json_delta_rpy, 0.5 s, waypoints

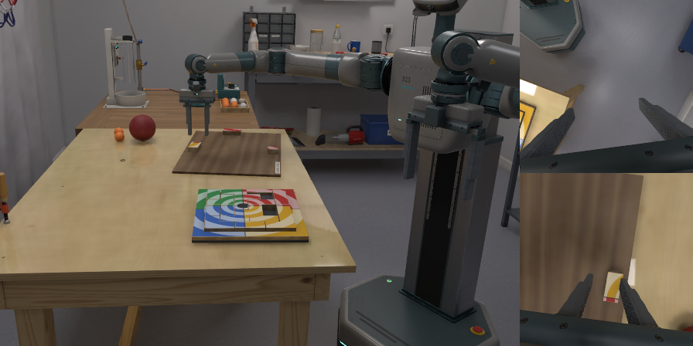R 505 -719 90, -1 1 -100, 77 -64 -1, 53. L 602 425 259, 0 0 -100, 0 100 0, 128. Base. Camera 1484 1032 620, -56 -76 -33, -81 58 2

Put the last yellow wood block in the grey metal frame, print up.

{"right": {"position": {"x": -4.6, "y": -39.4, "z": -19.1}, "rotation": {"roll": -0.6, "pitch": -0.1, "yaw": -0.5}}, "left": {"position": {"x": 0.1, "y": 0.2, "z": -0.2}}}
